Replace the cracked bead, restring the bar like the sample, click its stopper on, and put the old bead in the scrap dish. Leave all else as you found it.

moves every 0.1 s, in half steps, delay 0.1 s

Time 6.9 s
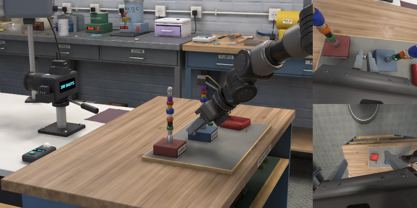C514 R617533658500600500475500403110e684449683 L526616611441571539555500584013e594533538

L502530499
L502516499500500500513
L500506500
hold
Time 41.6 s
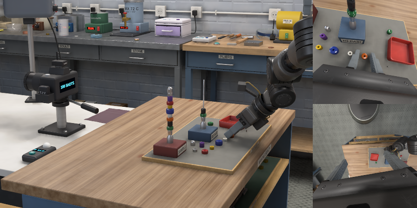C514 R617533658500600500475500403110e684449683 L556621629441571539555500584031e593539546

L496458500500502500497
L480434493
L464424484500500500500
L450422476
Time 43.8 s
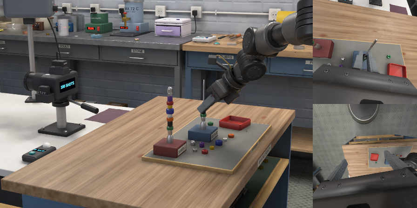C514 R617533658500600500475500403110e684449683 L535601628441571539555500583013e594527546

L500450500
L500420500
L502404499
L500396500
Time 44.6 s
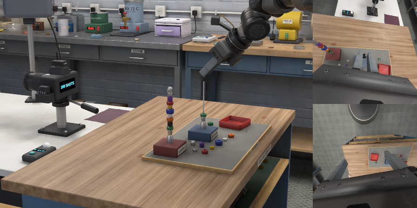C514 R617533658500600500475500403110e684449683 L538572625441571539555500583010e598509540

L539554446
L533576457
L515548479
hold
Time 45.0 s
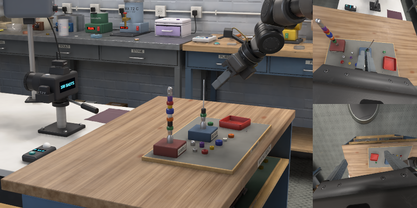C514 R617533657500600500475500403110e684449683 L544583616441571539555500583005e598515531

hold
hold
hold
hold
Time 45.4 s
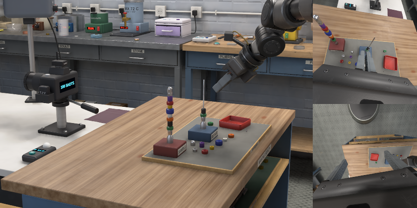C514 R617533658500600500475500403110e684449683 L544583616441571539555500583005e598515531

hold
L502526510500500500524
L500552522
L490574534
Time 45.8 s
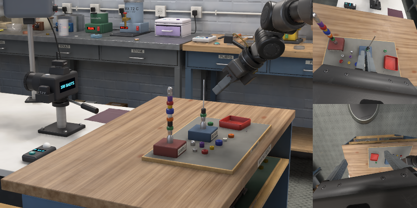C514 R617533658500600500475500403110e684449683 L544588618441571539555500583016e597518534

L473578542
L463564542
L458534536
L469512525
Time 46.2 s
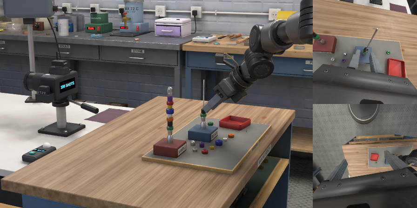C514 R617533658500600500475500403110e684449683 L537601627441571539555500583029e594528543

L483504513
L493500505
hold
hold
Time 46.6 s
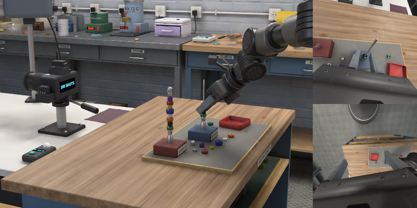C514 R617533658500600500475500403110e684449683 L535602628441571539555500583029e594529546

L500500500500500500478
hold
hold
hold
hold
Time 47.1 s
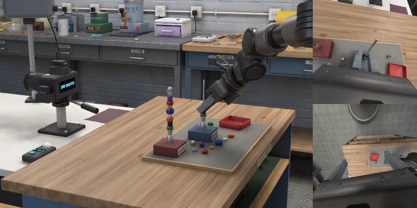C514 R617533658500600500475500403110e684449683 L535602628441571539555500583013e594529546

hold
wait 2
L500476500
L500448500e504462499
L500418500e507444497
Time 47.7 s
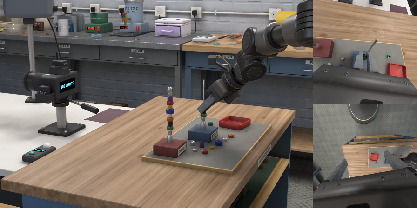C514 R617533658500600500475500403110e684449683 L535598628441571539555500583013e594525545

L500404500e510438498
L500400500e513436499
L503406497
L514430482
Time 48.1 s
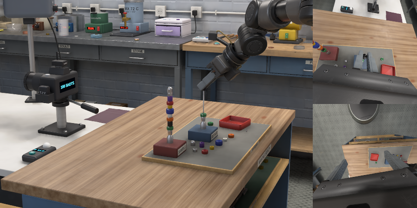C514 R617533658500600500475500403110e684449683 L535579628441571539555500583013e596513544

L529460463
L536510450
L539554446
L535588452
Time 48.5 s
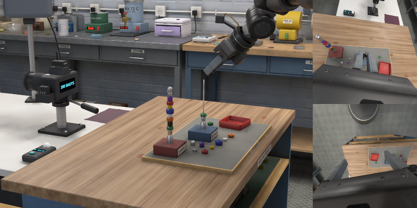C514 R618533658500600500475500403110e684449683 L541575620441571539555500583013e598512534

L531602462e496556461
L528608466e497560465
L528608466e498568467
L528608468e499572470
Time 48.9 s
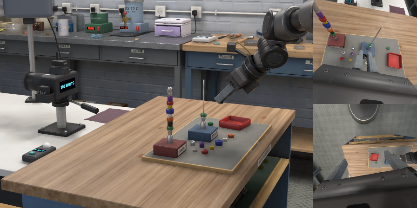C514 R617533658500600500475500403110e684449683 L547596612441571539555500583013e597525526

L523606472e500574477
L514590482e499562485
L505568492e500548494
L504544499e499532498
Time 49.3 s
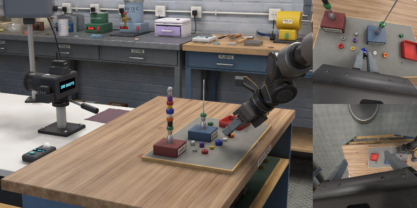C514 R617533657500600500475500403110e684449683 L551616607441571539555500583013e597538523

L502524499500500500513e499518498
L500508500e499508498
hold
hold
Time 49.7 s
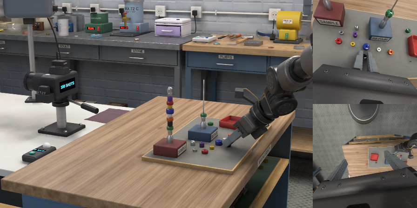C514 R617533658500600500475500403110e684449683 L551621607441571539555500583022e597540523

hold
hold
L499472503
L495444510501500502507
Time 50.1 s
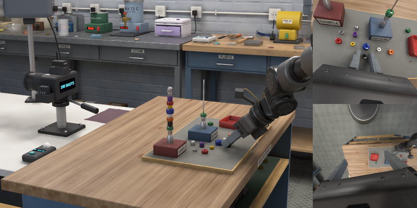C514 R617533658500600500475500403110e684449683 L551619607441571539555500583026e597539523

L482428537e490448534
L470430561
L455438577
L450456577
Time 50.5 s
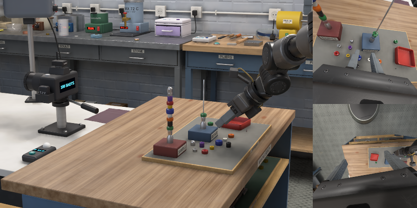C514 R617533658500600500475500403110e684449683 L545605618441570539555500583033e595530533

L448484561
L451506540
L466512522
L481508512
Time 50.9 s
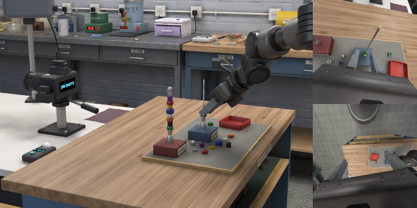C514 R617533658500600500475500403110e684449683 L536604628441571539555500583033e594531545

hold
L501502502500500500500
hold
L500500500500500500476
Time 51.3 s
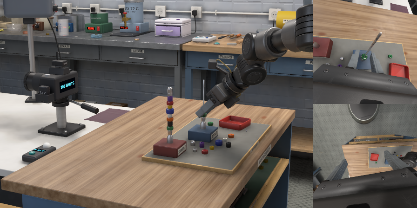C514 R617533658500600500475500403110e684449683 L535604629441571539555500583033e593531546

L499500498
hold
hold
hold
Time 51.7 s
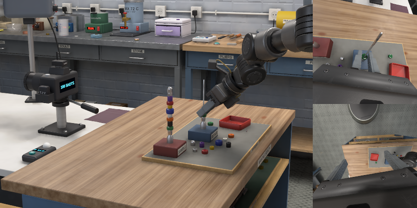C514 R617533658500600500475500403110e684449683 L535604628441571539555500583017e593531546

hold
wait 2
L500472500
L500442500
L502410499
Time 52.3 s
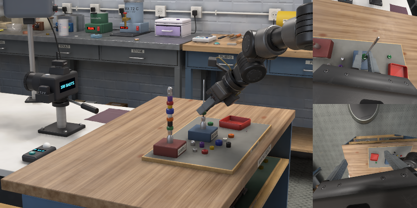C514 R617533658500600500475500403110e684449683 L535599628441571539555500583017e594528545

L502394499e510428498
L500390500
L503398503
L520424512
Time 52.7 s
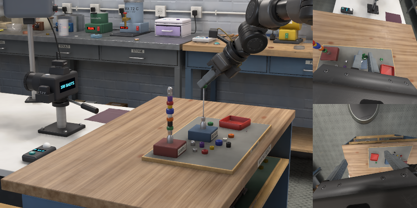C514 R617533658500600500475500403110e684449683 L535577628441570539555500583017e596514544

L538458522
L549508528
L550552530
L541588523
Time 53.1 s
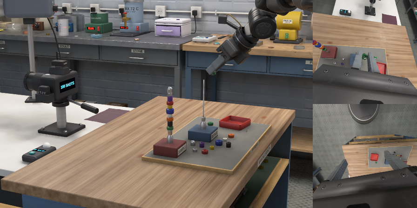C514 R618533658500600500475500403110e684449683 L544577634441571539555500583017e596513548

L532604516e486556520
L527612515e488562520
L527608515
L527608513
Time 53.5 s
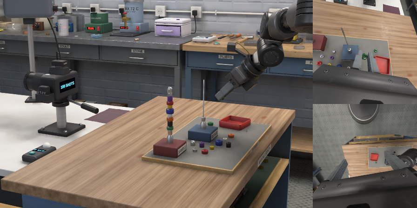C514 R617533658500600500475500403110e684449683 L550599637441571539555500583017e594525552

L521606511
L513588506
L507570502
L503542501
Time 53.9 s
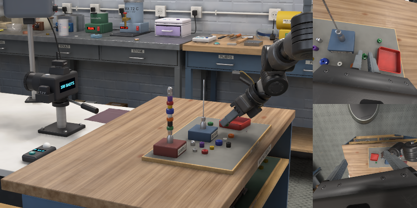C514 R617533658500600500475500403110e684449683 L553618639441571539555500584017e593539555

L502522499500500500514
hold
hold
hold
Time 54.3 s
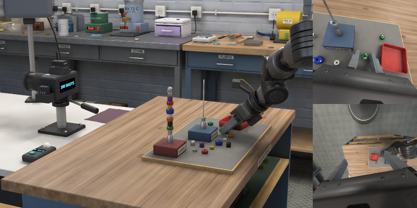C514 R617533658500600500475500403110e684449683 L554621639441571539555500584031e593541555

hold
L500500500
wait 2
L498482505e498480507
L494466513
L483466539
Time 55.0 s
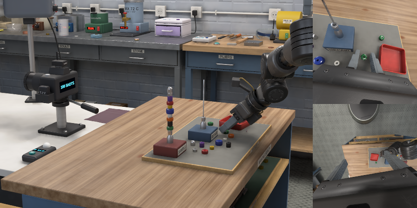C514 R617533658500600500475500403110e684449683 L553617640441570539555500583031e593538556

L472482562
L463490581
L461498583
L470504567
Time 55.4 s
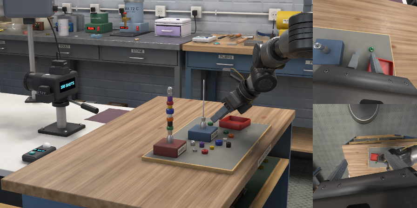C514 R617533658500600500475500403110e684449683 L546615655441571539555500583031e595539571

L482506543
L492504518
L498500505
hold
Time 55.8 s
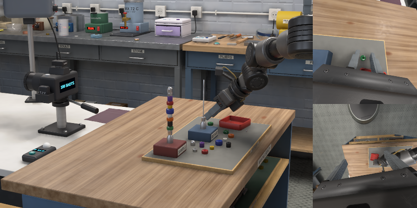C514 R617533658500600500475500403110e684449683 L543616661441571539555500583031e597541578

hold
L500516500
L500530500
L501528497
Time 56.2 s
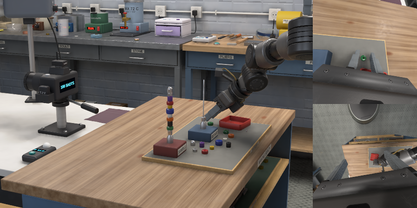C514 R617533658500600500475500403110e684449683 L543619661441571539555500584031e597543578

L499514498
hold
hold
hold
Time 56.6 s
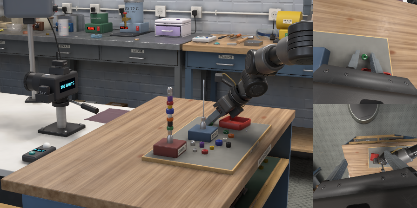C514 R617533658500600500475500403110e684449683 L543621661441571539555500584031e597544578

L500500500500500500478
hold
hold
hold
hold
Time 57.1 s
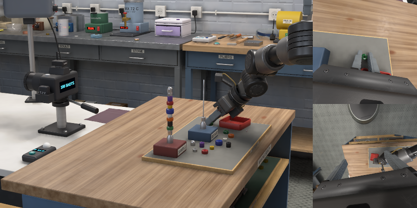C514 R617533658500600500475500403110e684449683 L543621661441571539555500584017e597545578

hold
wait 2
L502476499
L500450496
L495422482
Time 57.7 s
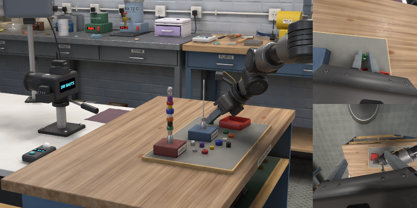C514 R617533658500600500475500403110e684449683 L543616660441570539555500583017e597541577

L491410467
L487402456e490430452
L485406450e495430448
L487406449e499432447
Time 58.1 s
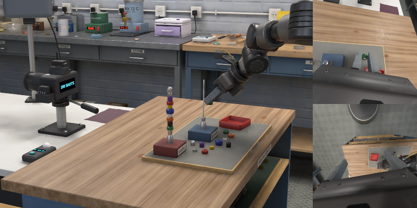C514 R617533658500600500475500403110e684449683 L541597652441570539555500583017e595528567

L487406449e501438448
L486406447e505438447
L485410444e508442448
L480432433
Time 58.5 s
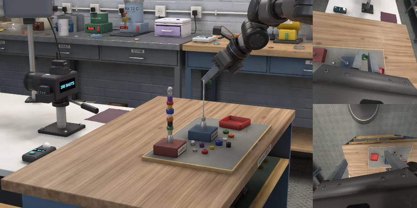C514 R617533658500600500475500403110e684449683 L538578641441570539555500583017e596515556

L479458424
L484490442
L491512465
L495516487
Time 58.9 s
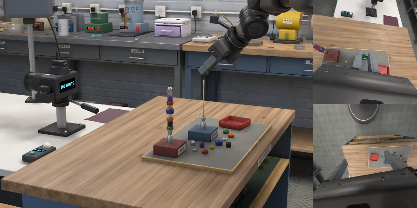C514 R617533657500600500475500403110e684449683 L535574629441571539555500583017e596513545

hold
hold
hold
L499506498
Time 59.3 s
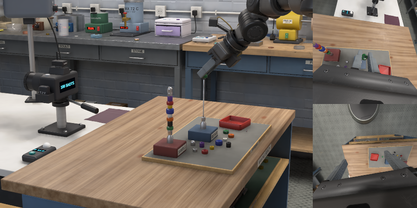C514 R617533658500600500475500403110e684449683 L535574629441571539555500583017e596513544

L499518498
L498542501
L498568501
L500594500
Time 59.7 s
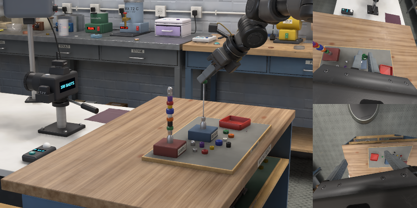C514 R617533658500600500475500403110e684449683 L535583628441571539555500584017e595519545

L500602500e491560504
L500590500e493554505
L502566499e495542504
L502542499e498530501
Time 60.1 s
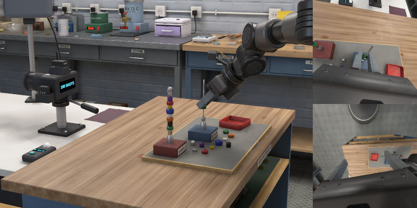C514 R617533658500600500475500403110e684449683 L534601628441571539555500583017e594530545

L500522500500500500516e499514503
L500508500
hold
hold
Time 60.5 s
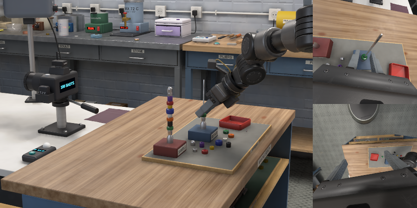C514 R617533658500600500475500403110e684449683 L534604628441571539555500583033e593532546

hold
hold
L521496488
L540498472
L553508448
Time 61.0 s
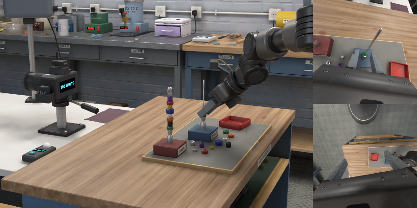C514 R617533658500600500475500403110e684449683 L539604626441571539555500583033e594531542

L557524431500500500493
L553538422
L542546426
L529548446e512526448
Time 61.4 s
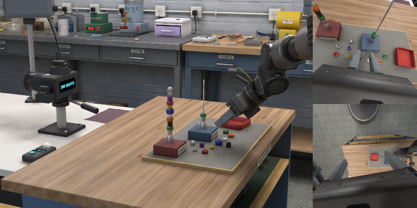C514 R617533657500600500475500403110e684449683 L549611610441571539555500584026e597535526

L516538475e506520476
L507522491500500500500e501510491
hold
hold
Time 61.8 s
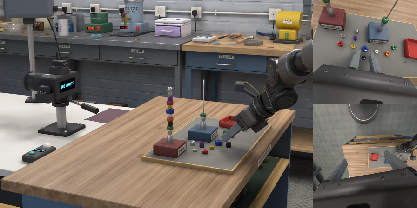C514 R617533658500600500475500403110e684449683 L551616607441571539555500584026e598538523

L500500500
L500502500
L500514500
L500526500
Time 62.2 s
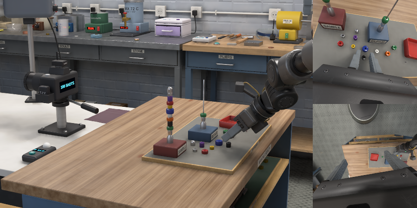C514 R617533658500600500475500403110e684449683 L551617607441571539555500584026e598538523

L500526500
L500516500
hold
hold
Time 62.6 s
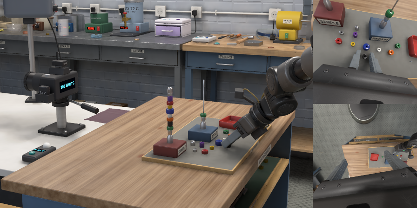C514 R617533658500600500475500403110e684449683 L551621607441571539555500584026e598541523

L501498502500500500481
L500500500
L500500500
hold
hold
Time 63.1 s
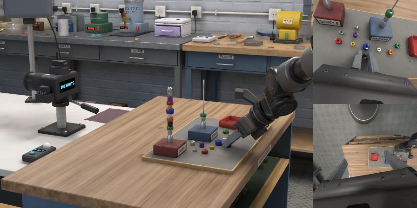C514 R617533658500600500475500403110e684449683 L551621607441571539555500584013e598541523

hold
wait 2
L500476500
L499452503
L493424509
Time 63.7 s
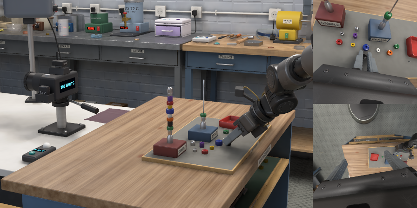C514 R617533658500600500475500403110e684449683 L551616607441571539555500584013e598538522

L486410520
L480402527e497430525
L475402531e497432531
L474404532e500436532
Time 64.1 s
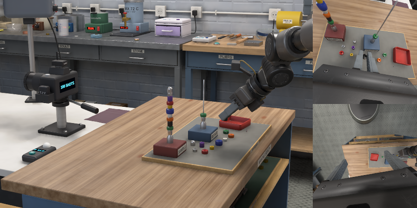C514 R617533658500600500475500403110e684449683 L547597612441571539555500583013e597525526

L476406533e502440533
L476404533e505440535
L473410536e504446539
L465432548
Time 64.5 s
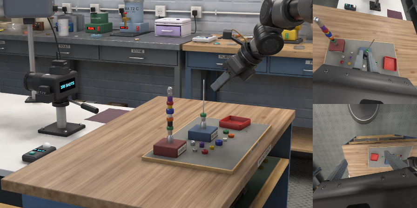C514 R617533658500600500475500403110e684449683 L542577619441571539555500583013e598513534

L459460554
L465494543
L478512528
L491514510
